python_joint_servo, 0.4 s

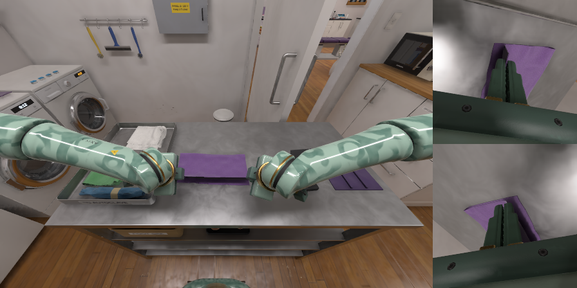R joints 104 37 -115 136 74 -91 -119, 421 -126 52, 48 5 -88, -85 29 -45, 1. L joints 104 37 -115 134 76 -92 43, 434 137 50, 48 0 -87, 87 1 48, 2. Torso joints 299. Base. Head 0 45. Camera 163 0 477, 71 0 -71, 0 -100 0
right.servo_j([1.810, 0.650, -2.004, 2.370, 1.289, -1.585, -2.070])
right.gripper.move(0.001)
left.servo_j([1.809, 0.654, -2.000, 2.331, 1.319, -1.614, 0.756])
left.gripper.move(0.002)
torso.move(0.299)
base.move(0.000, 0.000, 0.000)
head.move(0.000, 0.786)

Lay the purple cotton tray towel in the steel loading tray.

right.servo_j([1.733, 0.629, -2.046, 2.371, 1.170, -1.614, -2.001])
right.gripper.move(0.000)
left.servo_j([1.740, 0.643, -2.039, 2.345, 1.209, -1.643, 0.826])
left.gripper.move(0.005)
head.move(-0.001, 0.786)
